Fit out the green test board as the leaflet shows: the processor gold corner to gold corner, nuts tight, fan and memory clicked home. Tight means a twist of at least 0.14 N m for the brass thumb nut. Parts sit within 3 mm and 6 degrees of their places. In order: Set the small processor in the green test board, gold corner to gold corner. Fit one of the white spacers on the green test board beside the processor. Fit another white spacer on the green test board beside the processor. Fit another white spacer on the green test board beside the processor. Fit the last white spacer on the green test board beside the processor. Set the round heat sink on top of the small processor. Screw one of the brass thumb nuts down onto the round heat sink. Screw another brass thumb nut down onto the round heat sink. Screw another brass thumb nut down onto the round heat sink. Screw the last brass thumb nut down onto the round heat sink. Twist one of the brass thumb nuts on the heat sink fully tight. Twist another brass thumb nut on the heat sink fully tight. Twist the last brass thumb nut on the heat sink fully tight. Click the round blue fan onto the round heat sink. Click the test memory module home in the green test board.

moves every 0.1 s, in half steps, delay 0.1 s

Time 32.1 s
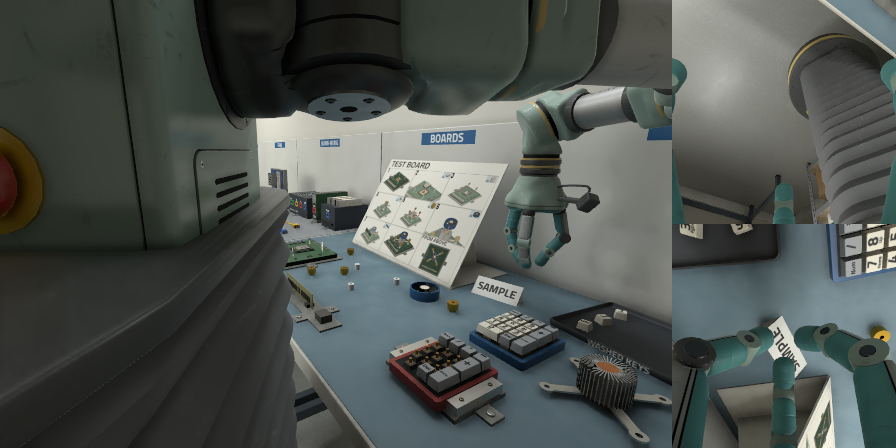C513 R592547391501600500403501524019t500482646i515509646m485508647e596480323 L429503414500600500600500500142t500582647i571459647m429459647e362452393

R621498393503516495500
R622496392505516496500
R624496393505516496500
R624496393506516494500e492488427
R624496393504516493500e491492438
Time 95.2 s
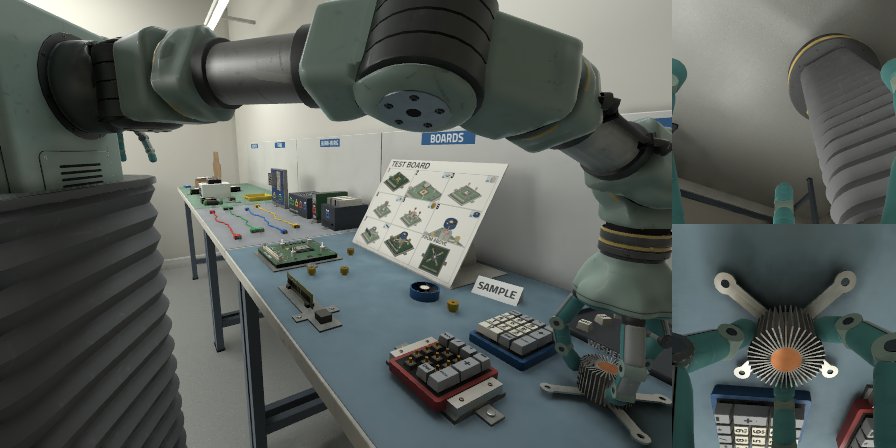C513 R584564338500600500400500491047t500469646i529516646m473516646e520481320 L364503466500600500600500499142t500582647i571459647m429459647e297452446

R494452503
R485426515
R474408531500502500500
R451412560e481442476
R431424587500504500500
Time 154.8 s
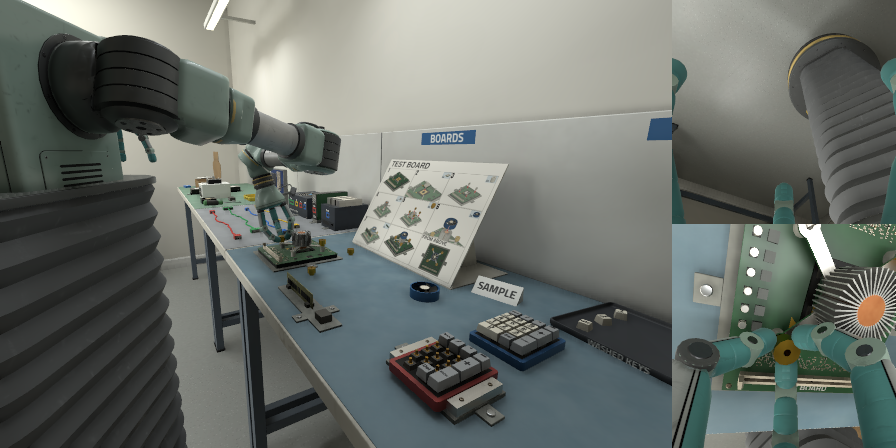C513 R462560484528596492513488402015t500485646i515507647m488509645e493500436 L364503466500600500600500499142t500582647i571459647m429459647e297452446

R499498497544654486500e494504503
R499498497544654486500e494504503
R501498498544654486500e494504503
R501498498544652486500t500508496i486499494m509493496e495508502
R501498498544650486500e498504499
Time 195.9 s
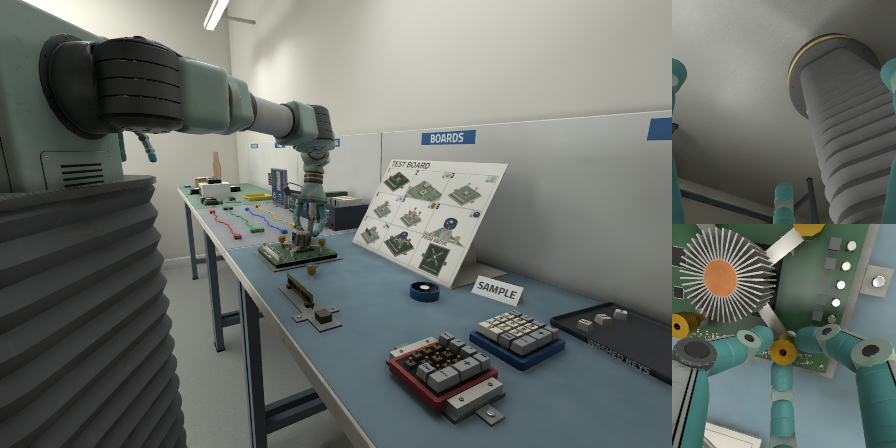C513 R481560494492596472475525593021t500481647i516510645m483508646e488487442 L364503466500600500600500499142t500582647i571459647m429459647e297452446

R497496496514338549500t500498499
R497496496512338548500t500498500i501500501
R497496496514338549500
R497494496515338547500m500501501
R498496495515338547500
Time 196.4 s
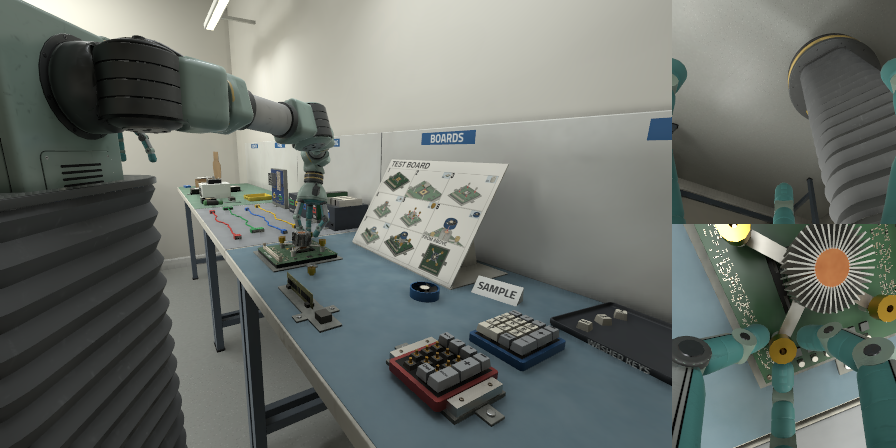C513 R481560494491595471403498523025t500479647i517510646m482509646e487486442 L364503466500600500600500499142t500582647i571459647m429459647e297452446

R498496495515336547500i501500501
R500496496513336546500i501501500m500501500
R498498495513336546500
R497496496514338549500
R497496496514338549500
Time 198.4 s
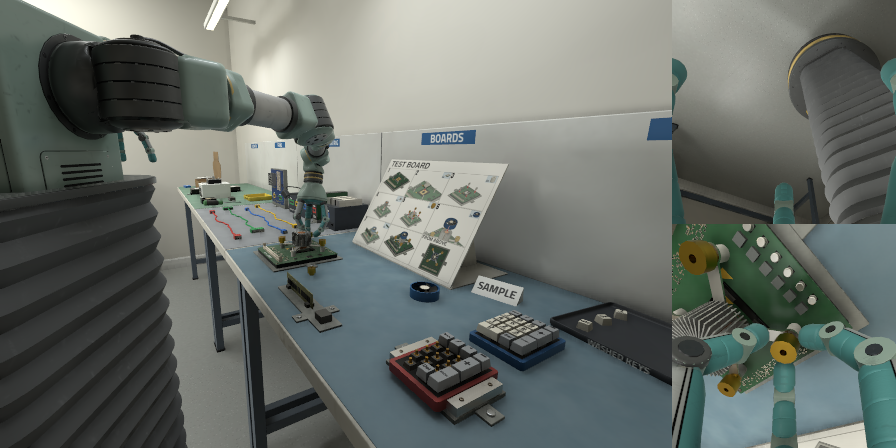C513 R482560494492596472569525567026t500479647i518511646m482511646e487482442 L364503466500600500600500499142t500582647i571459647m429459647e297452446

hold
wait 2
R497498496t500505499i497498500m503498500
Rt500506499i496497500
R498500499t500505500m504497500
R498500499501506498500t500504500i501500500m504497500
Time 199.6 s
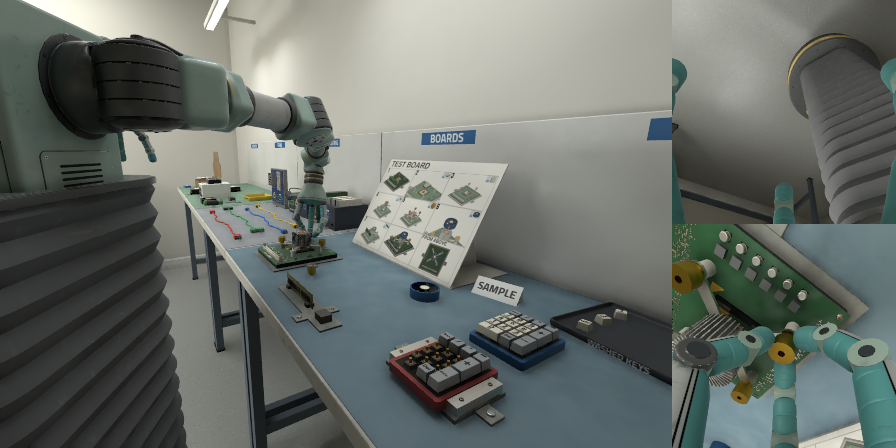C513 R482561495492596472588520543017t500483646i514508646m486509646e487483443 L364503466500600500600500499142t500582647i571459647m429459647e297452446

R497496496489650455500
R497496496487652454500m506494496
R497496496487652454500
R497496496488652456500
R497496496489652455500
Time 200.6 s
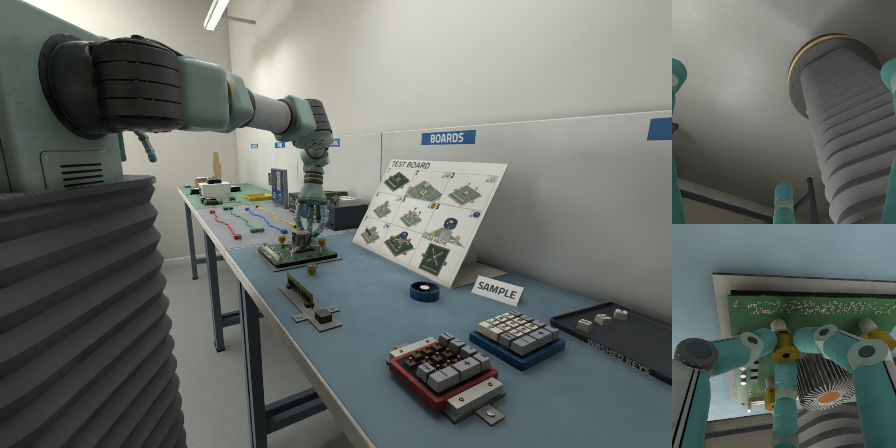C513 R482561495492596472501472404016t500485645i514509646m486510646e486484443 L364503466500600500600500499142t500582647i571459647m429459647e297452446

R498498495487652454500
R498498495487652454500
R497498494487652454500i492496497m506491496
R498498495488652456500i493496497m505492497
R498498495488652456500m504492497
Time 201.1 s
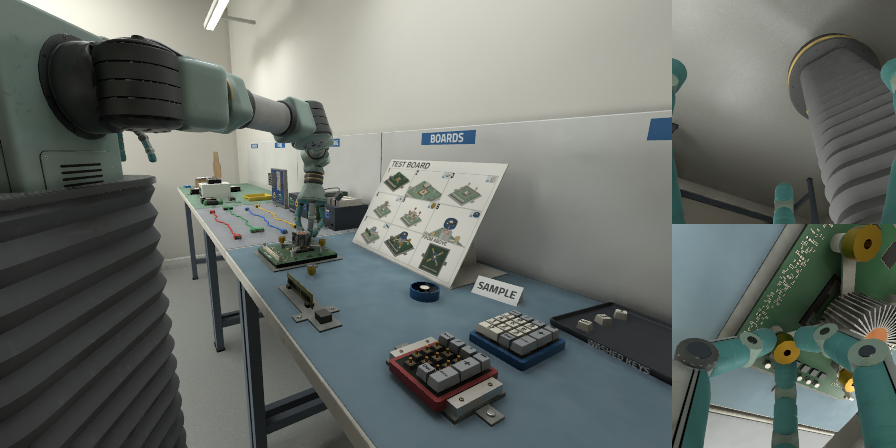C513 R482561495492596472415479453016t500485646i515509647m487509646e486485443 L364503466500600500600500499142t500582647i571459647m429459647e297452446

R498498495486652456500i491496496m505492497
R498498495487652454500t500507497i490495495m505492496
R498498495487652454500t500508496i489495494m506491496
R498498495487652454500t500509496i490495495m506492496
R498498495488654456500i491495495
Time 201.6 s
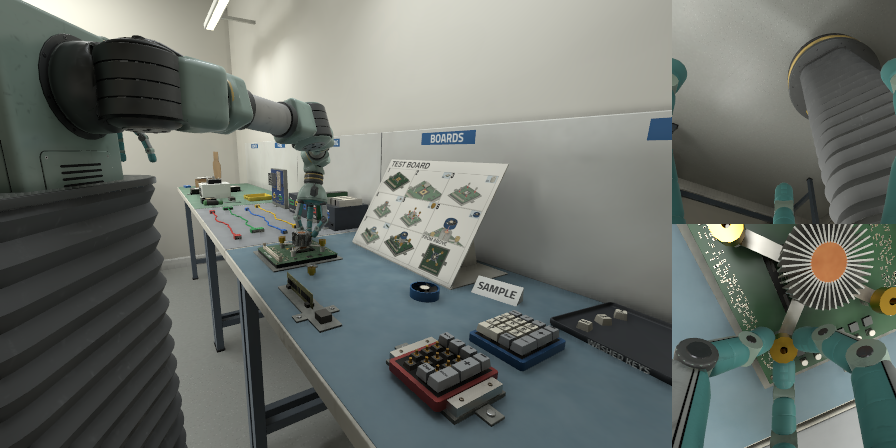C513 R481561495492596472412506547015t500483647i514508646m487507645e487486442 L364503466500600500600500499142t500582647i571459647m429459647e297452446

R498496495488654456500m506493497
R498496495486654456500
R498496495488646456500
R497496494491608467500t500510495i493496497
R497496494495564481500
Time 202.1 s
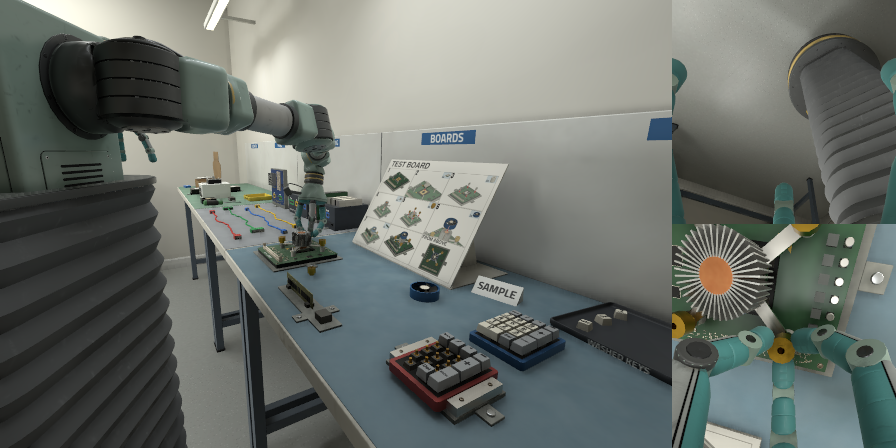C513 R482561495492596472495527596015t500483647i513507645m487507645e488487442 L364503466500600500600500499142t500582647i571459647m429459647e297452446

hold
hold
R497498494498504499500i495495498m506492496
hold
hold
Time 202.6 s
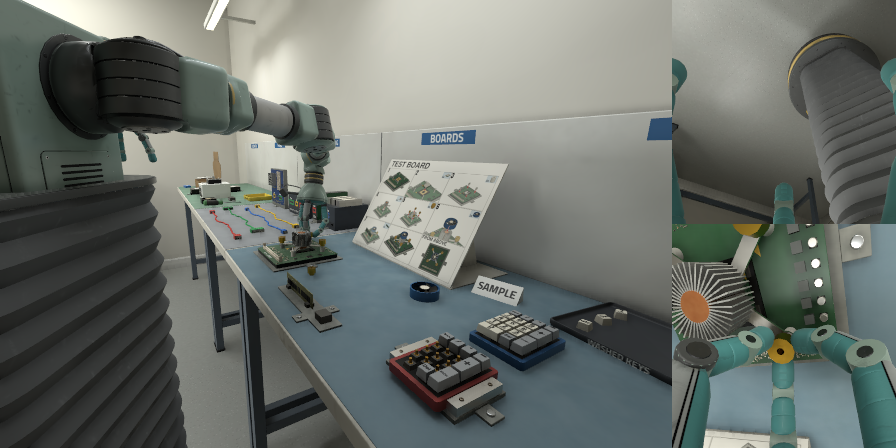C513 R482561495492596473525528593015t500483647i513507645m486507646e488487441 L364503466500600500600500499142t500582647i571459647m429459647e297452446

R497494494t500508496i496496498m505494497
R497492494501492503500t500503499i498499499m502498499
R497492494504454514500t500499500i501500500m499500500
R497494494506412526500t500498500i502501500m498501500
R497494494510374535500t500497500i502501500m497501500
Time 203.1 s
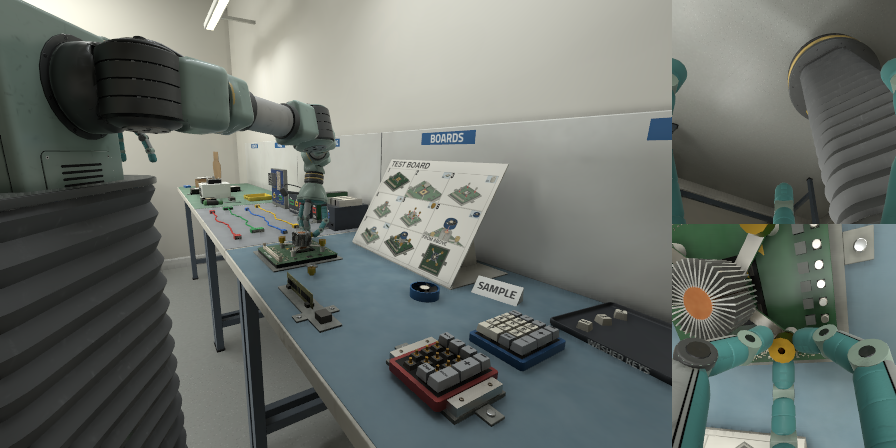C513 R482560495492596473516528595018t500482647i514509646m485508646e488487441 L364503466500600500600500499142t500582647i571459647m429459647e297452446

R497496496512358541500
R497496496512350544500
R497496498512348544500
R497496496511348545500
R497496496513348546500
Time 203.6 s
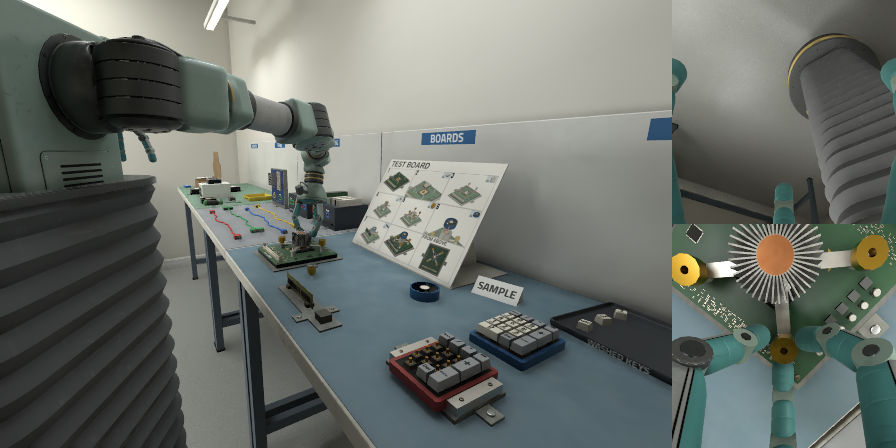C513 R482560495492596472428514568023t500479647i516509646m483509646e487486442 L364503466500600500600500499142t500582647i571459647m429459647e297452446

R497496496513348546500
R497496496514348544500t500499500
R497496496514348544500i501500500m500501500
R497496496514348544500
R498496495512348544500
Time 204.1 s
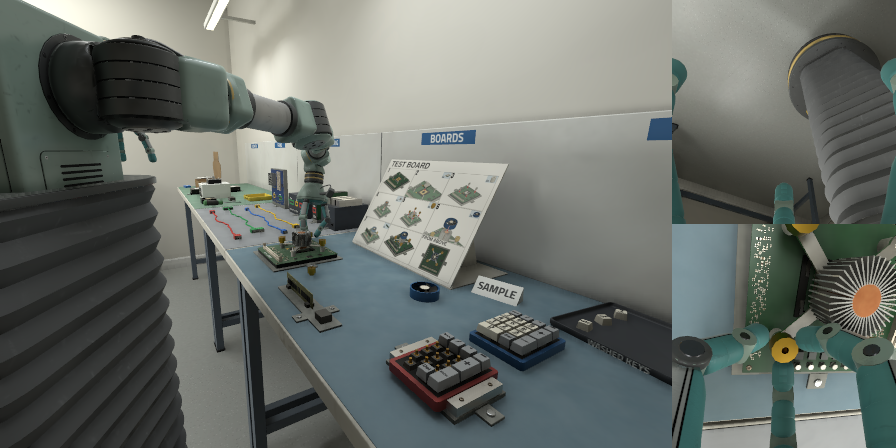C513 R481560495491595471404485477024t500478647i516509646m483509646e487485443 L364503466500600500600500499142t500582647i571459647m429459647e297452446

R498496495512348544500
R497496496512348544500m499500500
R497496496513346546500i501500501
R497496496513346546500i501501501m499501501
R497496496513348546500i501501501
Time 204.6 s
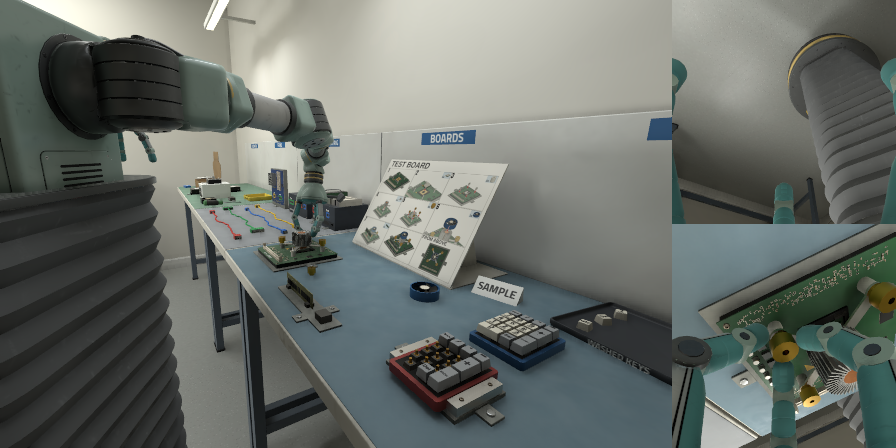C513 R482560495492595471474470408025t500478647i517510646m482509646e486484443 L364503466500600500600500499142t500582647i571459647m429459647e297452446

R496496495514348544500t500501499
R497496494514348544500
R498496495514348544500
R498496495512348544500
R498498495512348544500m500501500
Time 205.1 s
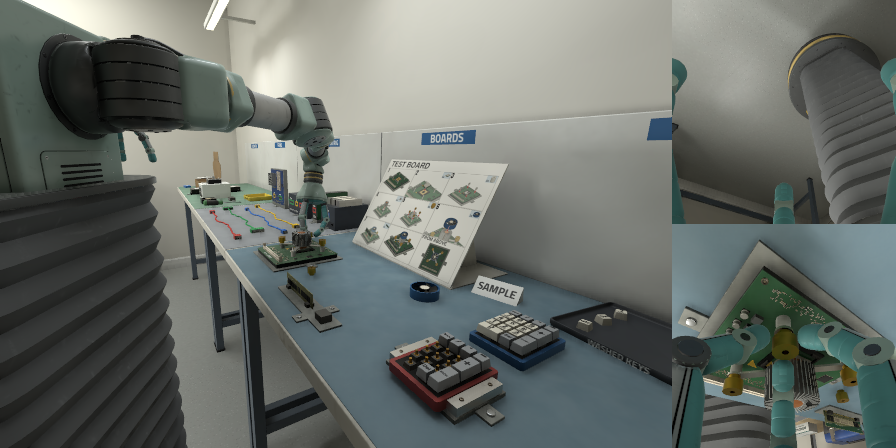C513 R481560495492596472569485430025t500479646i518510647m482510647e487483443 L364503466500600500600500499142t500582647i571459647m429459647e297452446

R497498496512348544500
R497496496513348546500
R499496497513348546500
R497496496513348546500
R498496495513354542500
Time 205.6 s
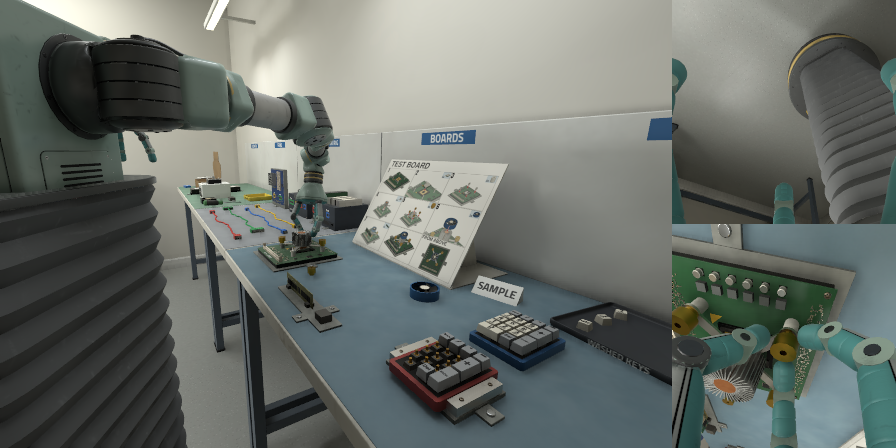C513 R482560495492596472597514520025t500479646i518510647m482510647e487483443 L364503466500600500600500499142t500582647i571459647m429459647e297452446

R497496496510390531500
hold
hold
hold
hold
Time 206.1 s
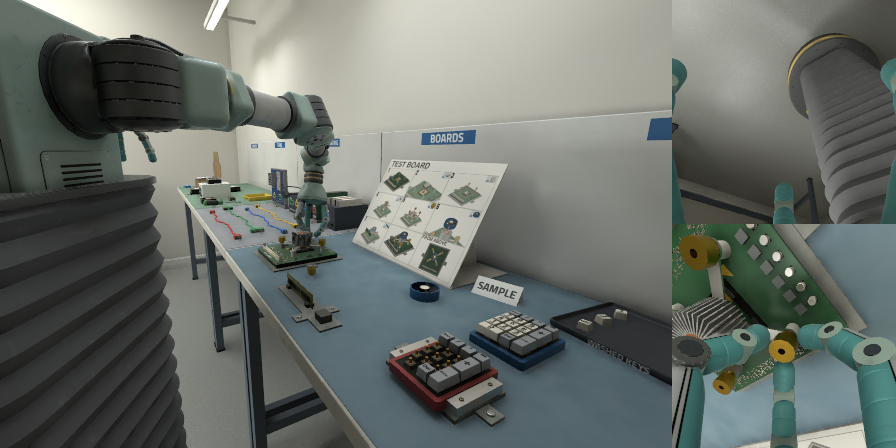C513 R482560495492596473567525570025t500479646i518510647m482510647e487482443 L364503466500600500600500499142t500582647i571459647m429459647e297452446

hold
R498498495t500503500i496498500m504498500
R497500494t500504500i496497500m505497500
Ri496497500
R499500493499506497500t500499501i495497500m505497500
R498500495495544488500t500502499i497498498m504498498
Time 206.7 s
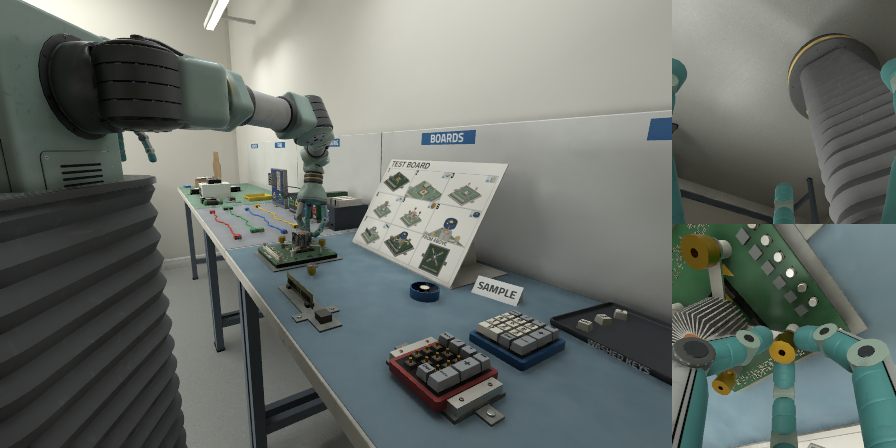C513 R481560495492596472567525570019t500482646i515508647m485509647e487482443 L364503466500600500600500499142t500582647i571459647m429459647e297452446

R498500495493586476500t500505498i493496496m507496496
R497500494490624465500t500509496i488494493m511494493
R497498494489642457500i488496494m511493494
R497498494488648456500
R498496495486650456500t500506497i488497495m510492494
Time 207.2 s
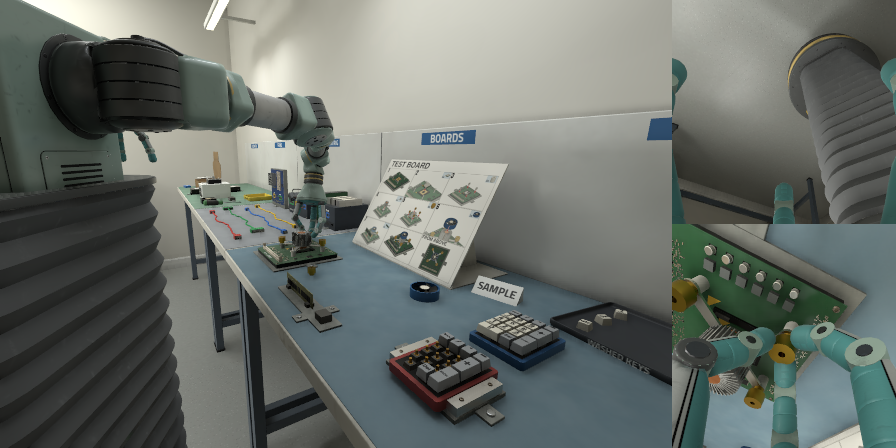C513 R482561495492596472595515526015t500484646i515506646m487509647e487483443 L364503466500600500600500499142t500582647i571459647m429459647e297452446

R498496495486652456500i488498495
R498496495487652454500t500505498
R498496495487652454500
R497496494487652454500
R497496494487652454500i487499495m511491493
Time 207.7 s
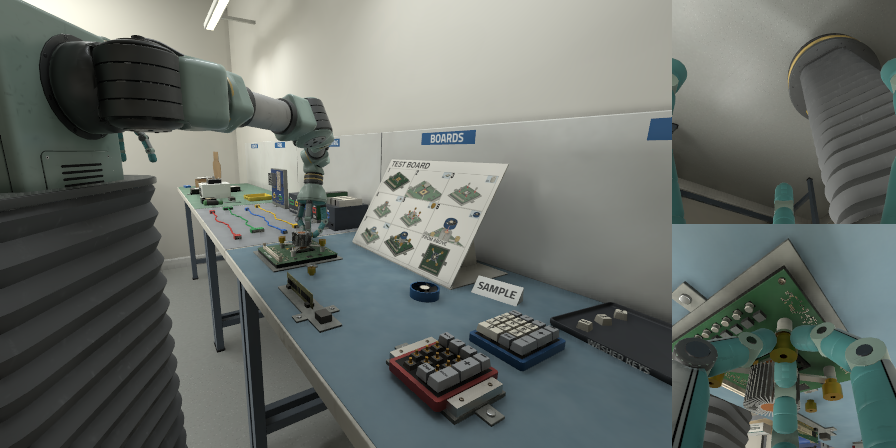C513 R482561495492596472575487435015t500485645i514506646m487509647e487483443 L364503466500600500600500499142t500582647i571459647m429459647e297452446

R497496494487652454500
R497496494487652454500
R497496494487654454500
R497496494487654454500
R497498494488652456500
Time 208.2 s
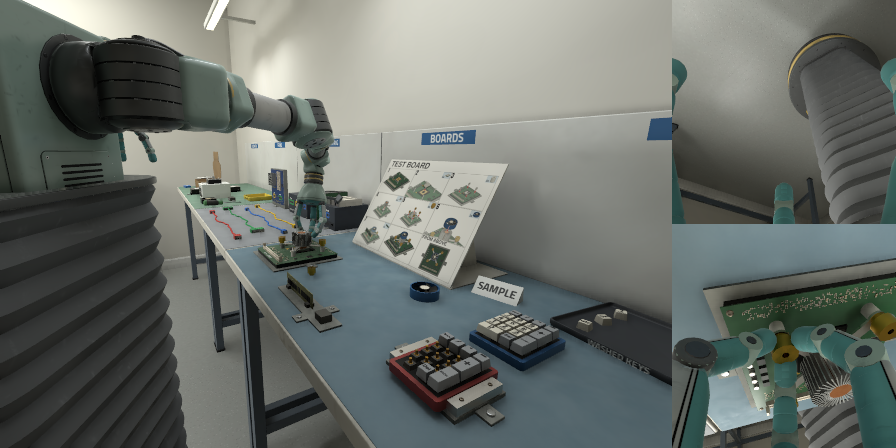C513 R482561495492596471481471406015t500485645i514507646m487509647e487484443 L364503466500600500600500499142t500582647i571459647m429459647e297452446

R497498494488652456500i487499494m510491493
R497498494488652456500
R498498495486652456500
R498496495486652456500
R498496495486652456500
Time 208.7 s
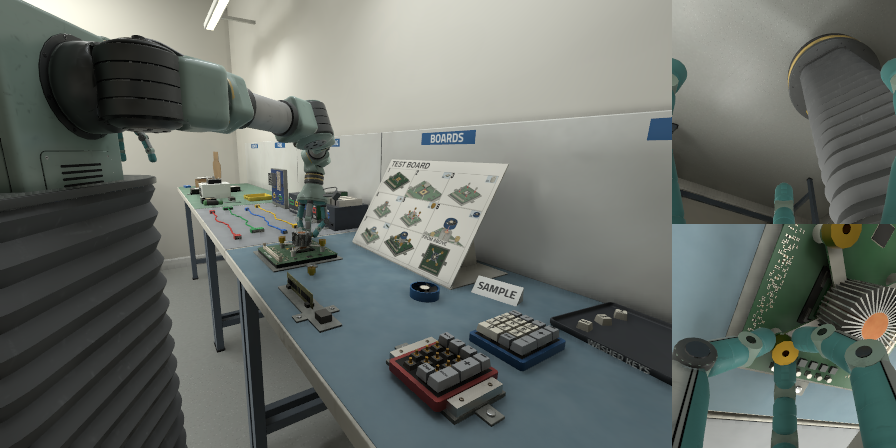C513 R482561494491596472406483470015t500484646i514508647m487508646e487485442 L364503466500600500600500499142t500582647i571459647m429459647e297452446

R498496495487652454500
R498498495487654454500i486499494m509492496
R498498495487654454500
R498498495486654456500
R498498495486652456500
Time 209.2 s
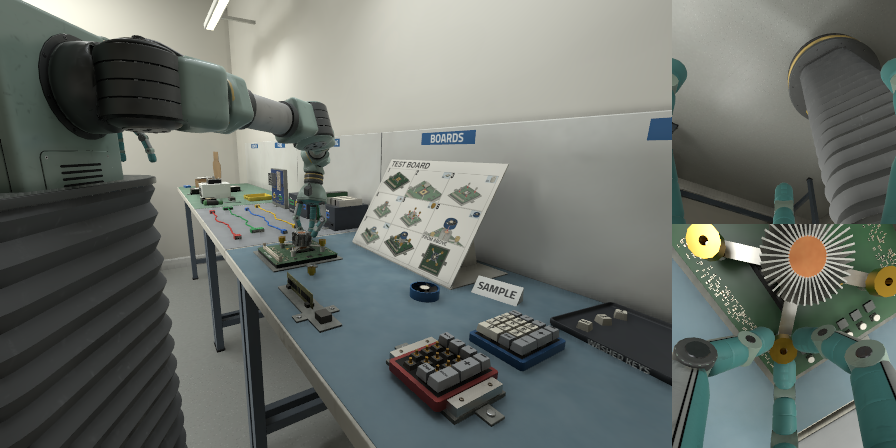C513 R481560495492596472423511563016t500483646i513509646m487508645e488485442 L364503466500600500600500499142t500582647i571459647m429459647e297452446

R498498492486652456500t500508496i493493495
R498498492487644458500
R498498492491608467500i495492496m507492496
R498498492495566481500
hold
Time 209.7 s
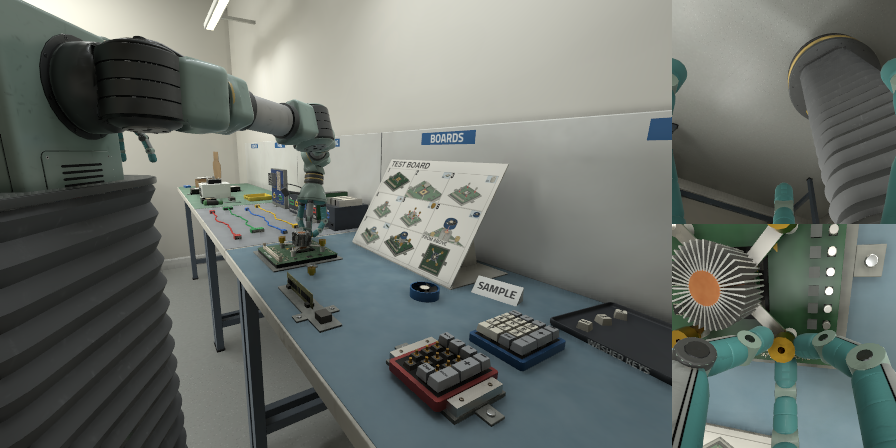C513 R482561495492596473511528595015t500482647i510511645m489508645e488486442 L364503466500600500600500499142t500582647i571459647m429459647e297452446

Ri495492497
hold
Ri495491497m505492497
Rt500507497i496494498m504494498
R496494491t500503499i499498499m501498499
R496492491499492502500t500499500i500501500m499500500
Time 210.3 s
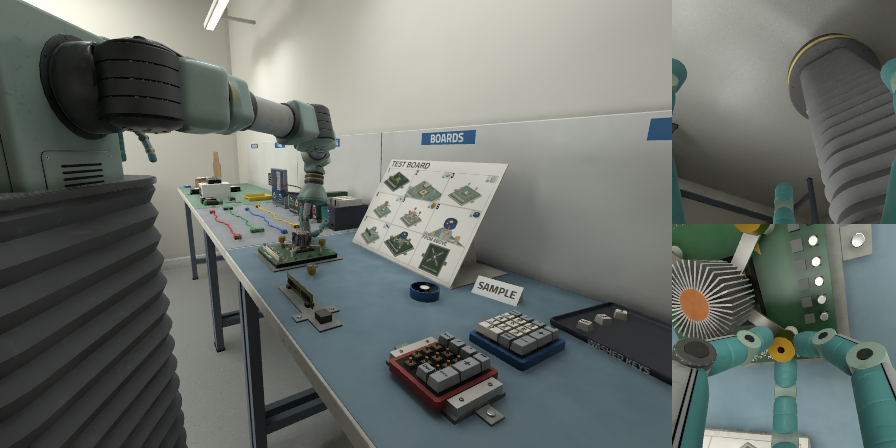C513 R482561495492596473524528593015t500482647i511510645m489508645e489486441 L364503466500600500600500499142t500582647i571459647m429459647e297452446

R495492493502454513500t500498500i502501500m498501500
R497494494506412526500t500497500i502500500m498501500
R496496495509376537500
R496496495511358543500
R496496495512350544500i500498499m500500499
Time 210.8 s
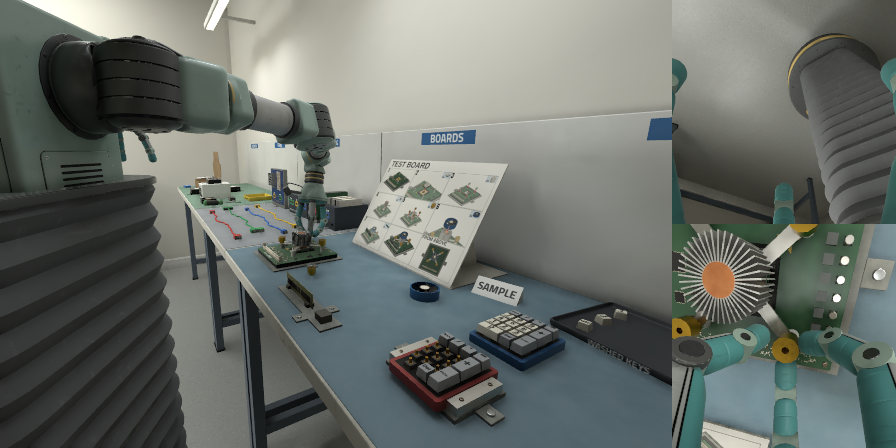C513 R482560494492596472481526595022t500479647i514513646m485510646e488486441 L364503466500600500600500499142t500582647i571459647m429459647e297452446

R496496495512348544500
R497496496514348544500
R497496496513348546500
R497496496513348546500m502500499
R497496496512346544500m503499499
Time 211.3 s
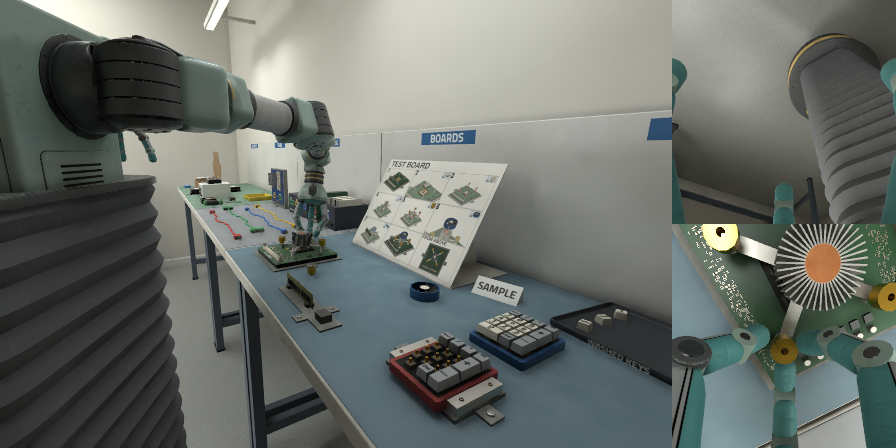C513 R482560494491595472406502535022t500479647i514512645m484510645e488485442 L364503466500600500600500499142t500582647i571459647m429459647e297452446

R497496496514348544500
R498496495514348544500
R498496495514348544500
R498496495512348544500
R498496495512348544500m501500500
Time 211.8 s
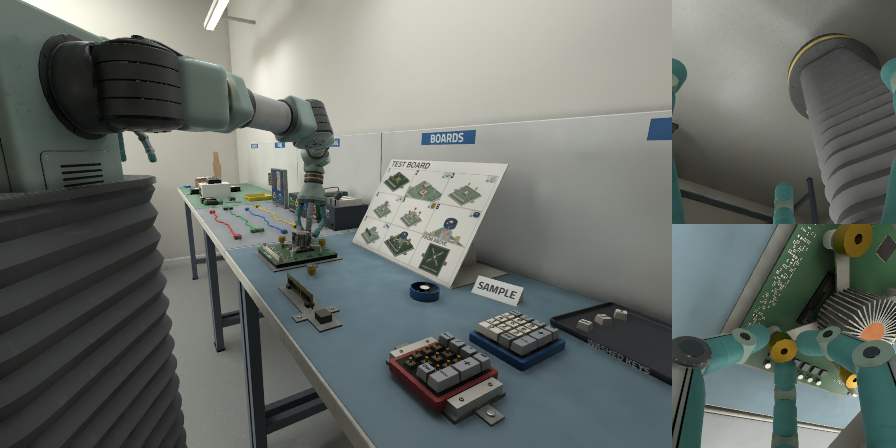C513 R481560494492595471423476441021t500479647i514511645m486509645e487484442 L364503466500600500600500499142t500582647i571459647m429459647e297452446

R497496496512348544500
R497496496513348546500
R497496496513346546500
R498496495513346546500
R498496495514346544500
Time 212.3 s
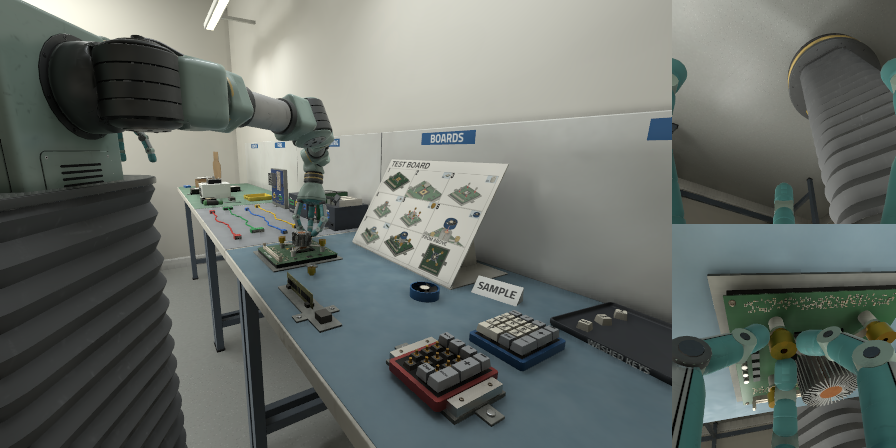C513 R481560494492595471516473405021t500479647i514511645m486510645e487483443 L364503466500600500600500499142t500582647i571459647m429459647e297452446

R498496495514348544500
R497496496514348544500m499500500
R497496496512348544500
R497496496512348544500
R497496496512348544500
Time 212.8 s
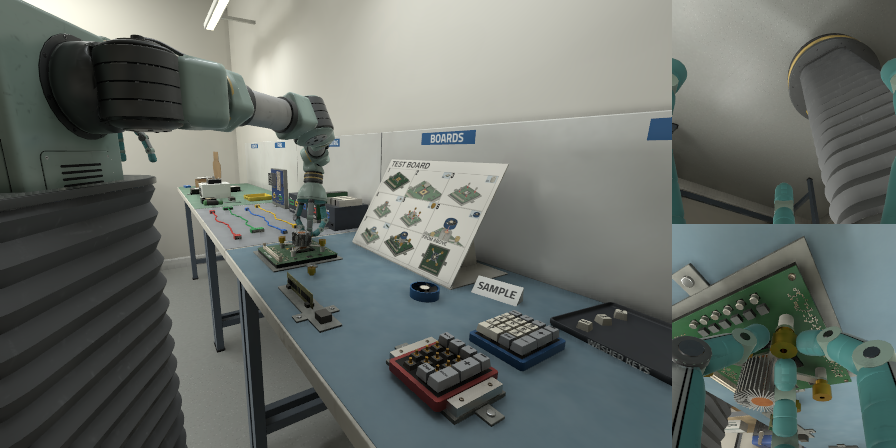C513 R482560494493596472593496463022t500479647i514511645m486510645e487483442 L364503466500600500600500499142t500582647i571459647m429459647e297452446

R497496496511348545500
R497496496513348546500
R497496496512354544500m501500500
R497496496509392533500
R498498495505434519500
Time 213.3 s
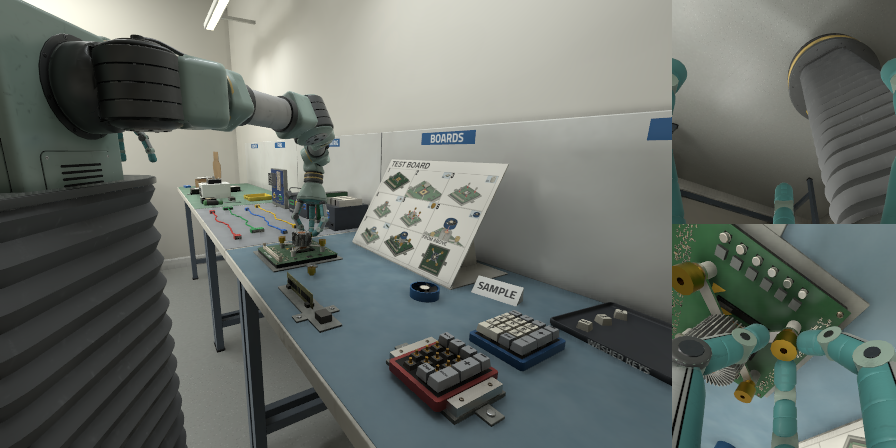C513 R482560494492596472580523556022t500479647i514512645m486510645e487482442 L364503466500600500600500499142t500582647i571459647m429459647e297452446

hold
hold
hold
hold
Rt500505500i505499502m501498501
R497500496
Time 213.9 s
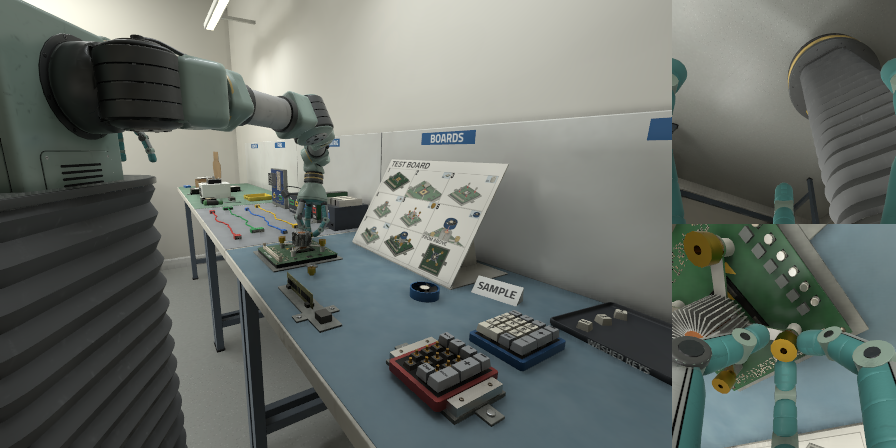C513 R482560494492596472565526571022t500479647i514512645m486510645e487482443 L364503466500600500600500499142t500582647i571459647m429459647e297452446

Rt500506500m502498501
R497502496499508497500m503497500
R497500498496544486500t500503499i497498499m502498499
R497500498494588474500t500506497i492495497m507496496
R497498498491622463500t500509495i488493495m511494494
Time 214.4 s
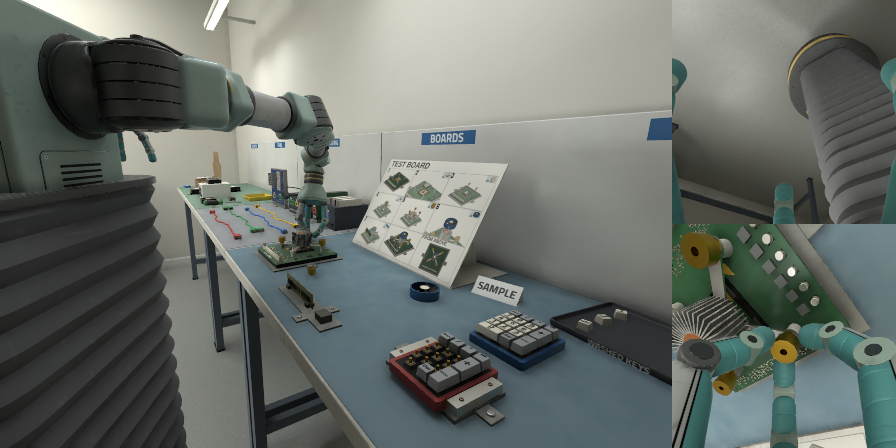C513 R482561494492596472569525568019t500484647i518511647m487508647e487483443 L364503466500600500600500499142t500582647i571459647m429459647e297452446

R497496498489642457500t500512494i487493493m513492492
R497496496488648456500m514492491
R499496497489652455500m514491491
R499496497489652455500
R499496497489652455500t500509496i490496496m512491493
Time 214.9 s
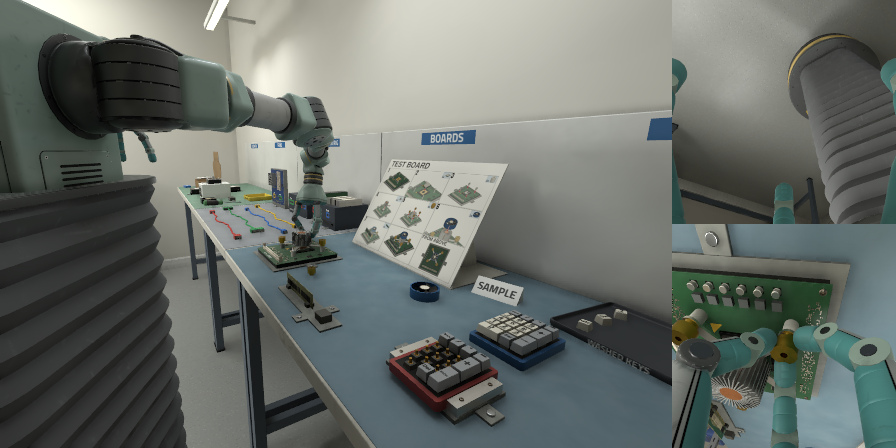C513 R481561494492596472599505489015t500485646i515508645m488509646e487483443 L364503466500600500600500499142t500582647i571459647m429459647e297452446

R500496496487652454500t500510495i488496494m513489491
R500494496487652454500i487496494m514488490
R500496496487652454500i487497494
R499496493487652454500m514487490
R499496493486652456500
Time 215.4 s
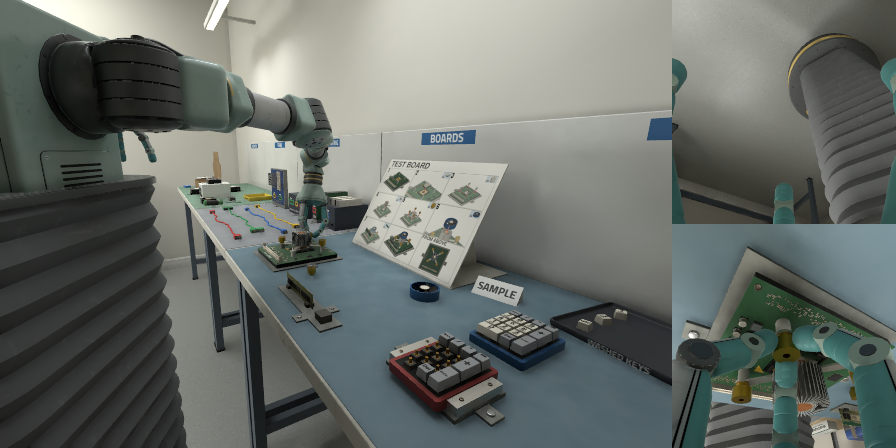C513 R481561495493596472543477412015t500486645i515507645m487509647e486484443 L364503466500600500600500499142t500582647i571459647m429459647e297452446

R499496493486654456500
R498496492486654456500
R498496492487652454500
R498496492486652456500t500509496i486498494m513487490
R498496492486652456500
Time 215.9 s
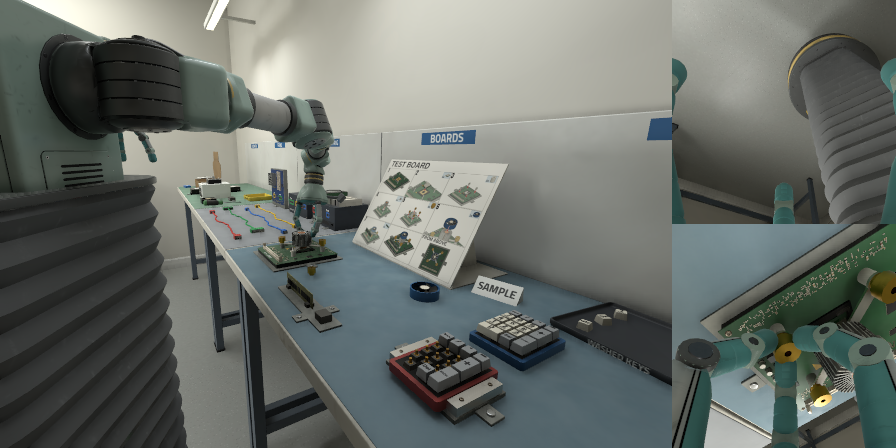C513 R482561495492596472444472422015t500486645i515508646m488509646e487484443 L364503466500600500600500499142t500582647i571459647m429459647e297452446

R498498492486652456500
R495496493486652456500
R495496493486654456500i485499493m512487492
R497496494486654456500
R497496494486654456500i484502493m510485492
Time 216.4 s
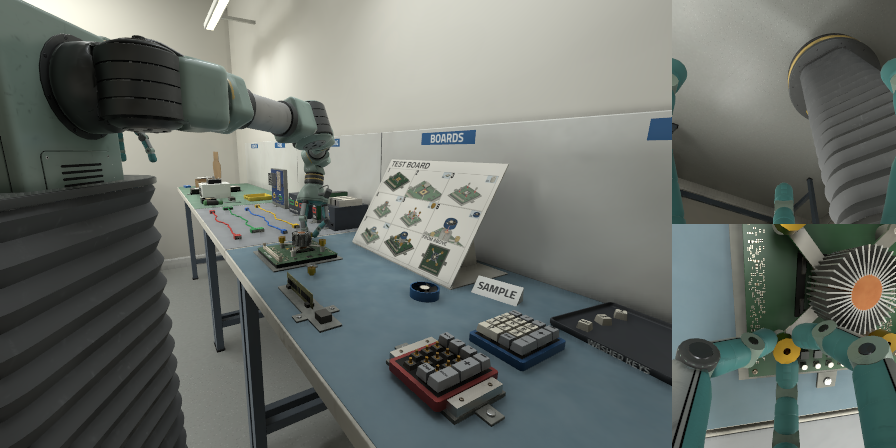C513 R482561495492596472400493507015t500485646i517506646m489510645e487485442 L364503466500600500600500499142t500582647i571459647m429459647e297452446

R498498492486654456500i488497494m508484493
R498498492487654454500
R498498492488648456500
R497496494502496501500i493494496m504482494
Ri492493495m505486494
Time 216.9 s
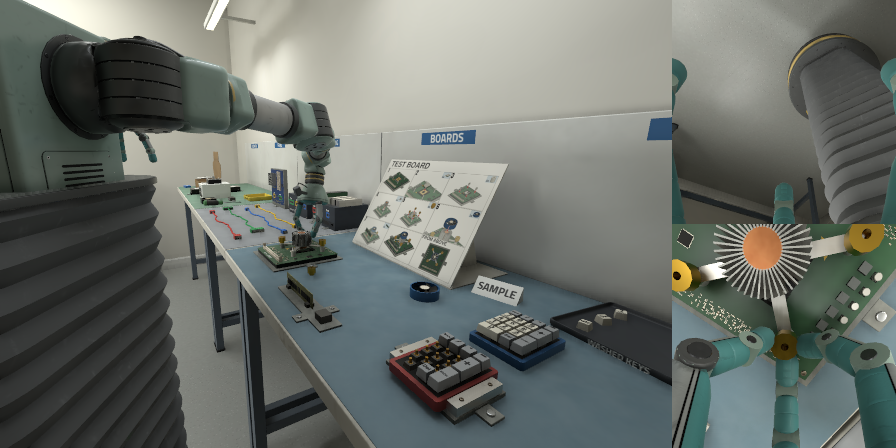C513 R482561495492596473454521586014t500483647i512512645m491507644e488486442 L364503466500600500600500499142t500582647i571459647m429459647e297452446

R496494495506424522500
Rt500513494i493493496
hold
Rt500512495i495493497m508492495
R497496494t500505498i498496499m503496498
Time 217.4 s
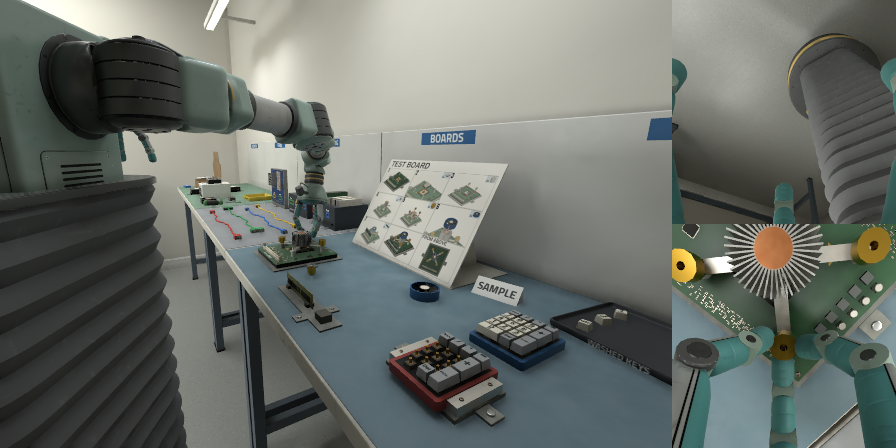C513 R482561495492596473436516575014t500483647i510512644m489505645e487486442 L364503466500600500600500499142t500582647i571459647m429459647e297452446

R496496491t500499500i501500500m500501500
Rt500498500i502501500m499501500
R496496491t500497500i503501500m498501500
R496496491t500497500i503501500m498501500
hold
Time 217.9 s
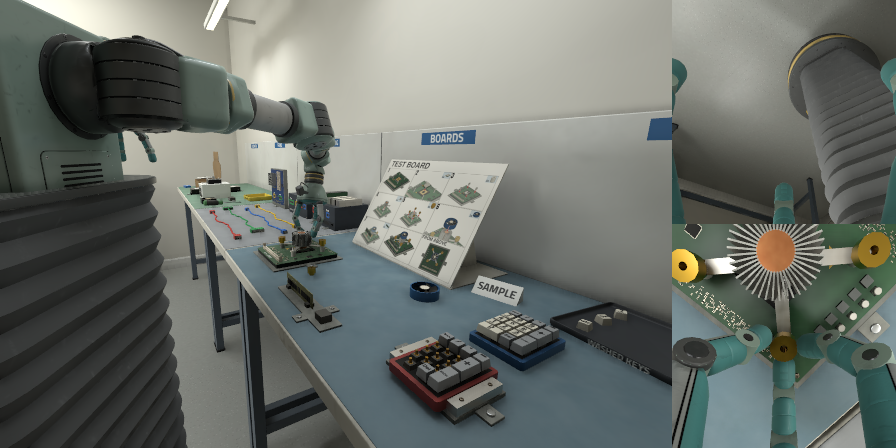C513 R482560495492596473435516575019t500480647i512513645m487508645e488485442 L364503466500600500600500499142t500582647i571459647m429459647e297452446

Ri500500499
Rm500500499
Ri499499500m500499499
hold
Rt500499499m500499499
R498486495t500497499i504500501m496502500
R498472492t500498499i506500501m494503501
R500454484502496501500t500499500i506500502m494504502
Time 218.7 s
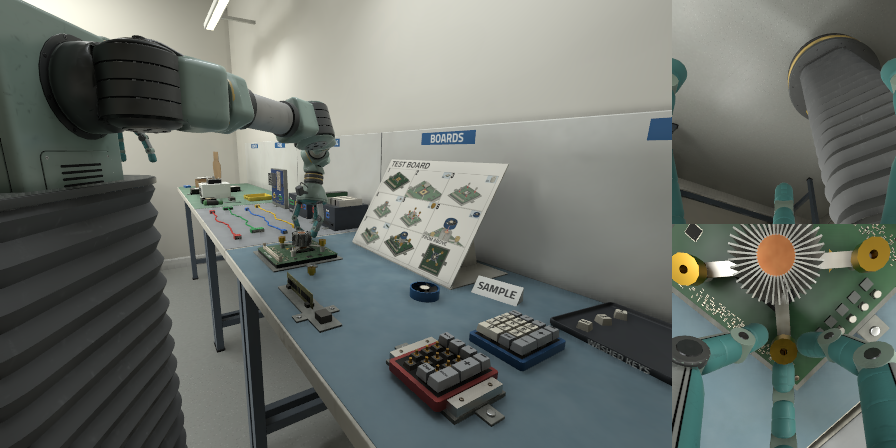C513 R481560494492596472435516574024t500477647i513513645m484509644e488485442 L364503466500600500600500499142t500582647i571459647m429459647e297452446

R499438472503490502500i505500501m497502501
R503434449508470507500m500501501
R505438425514444512500
R508454404518420517500
R508468390521404516500i501499500
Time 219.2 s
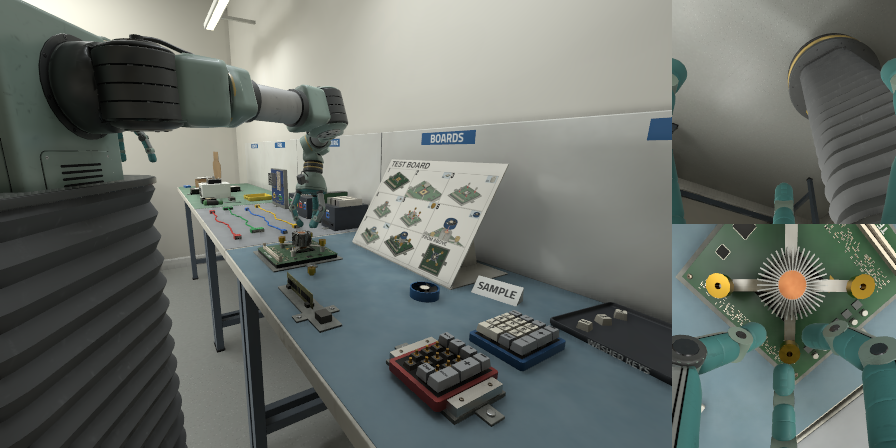C513 R482551489493596475426512567032t500476647i520513646m479512646e498478435 L364503466500600500600500499142t500582647i571459647m429459647e297452446

R507482380521398516500
R506490378522396514500
R507494376520394513500
R506496378519394511500
R506500378518394508500
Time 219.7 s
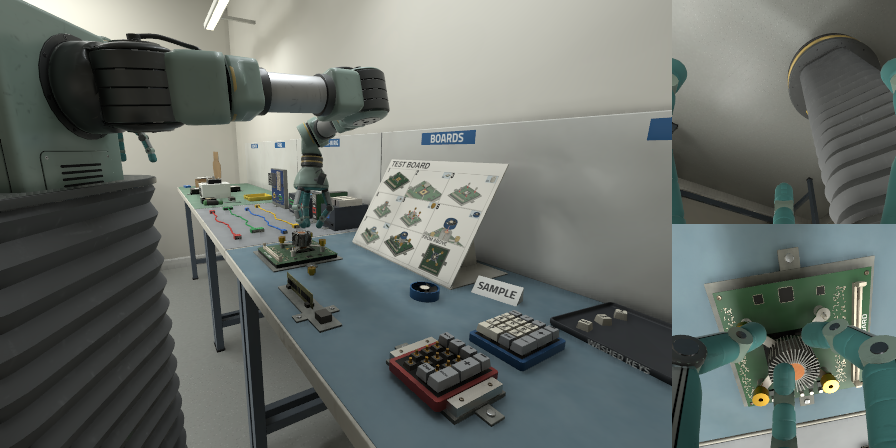C513 R485547468496599485400497509032t500476647i521512646m479512646e517474414 L364503466500600500600500499142t500582647i571459647m429459647e297452446

R505506379518394505500
R507518389516400504500
R504528406515410502500
R502534430512426500500
R500536454509442500500
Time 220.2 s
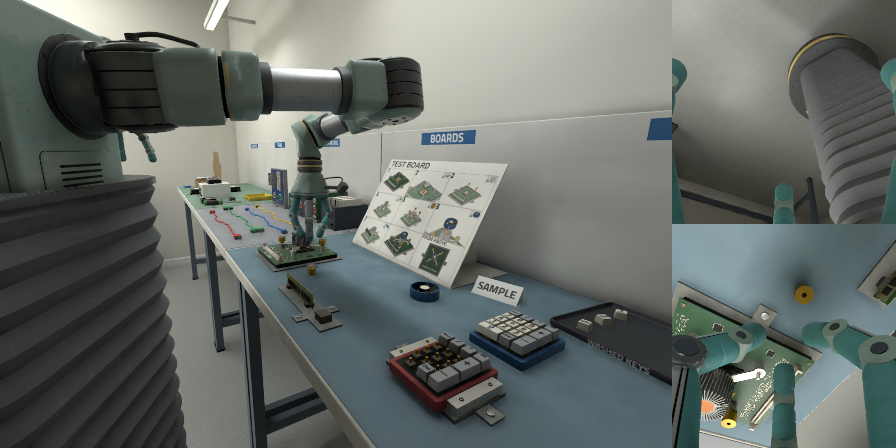C513 R486550447499600495417496444032t500476647i521512646m479512646e527476393 L364503466500600500600500499142t500582647i571459647m429459647e297452446

R499532472505458498500
R499526486504470500500
R499516493503482499500
hold
hold
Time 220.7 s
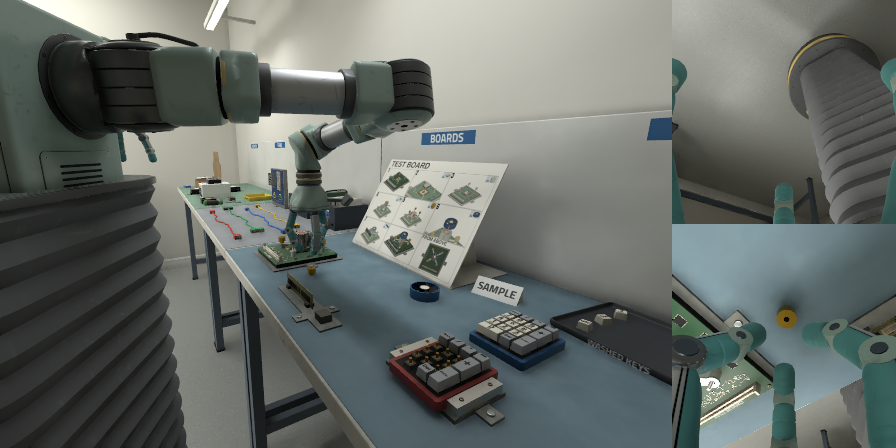C513 R487556441500600500437500422032t500476647i521512646m479512646e528478387 L364503466500600500600500499142t500582647i571459647m429459647e297452446

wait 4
R498498499
hold
hold
R499508497
R499520497500502500500
R500538496500506500500
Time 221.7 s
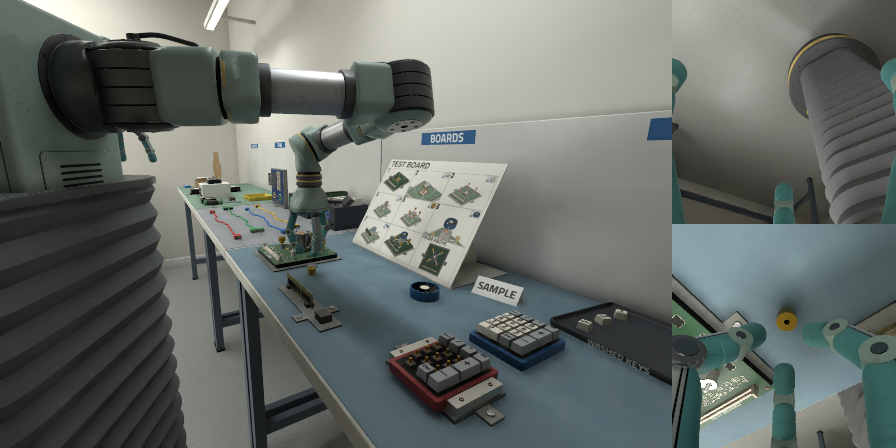C513 R487557441500600500438500422032t500476647i521512646m479512646e528479387 L364503466500600500600500499142t500582647i571459647m429459647e297452446

R499550497501508498500
R499552497e496510520
R499546497e496504520
R499534497e496502516
R498520499e496506511
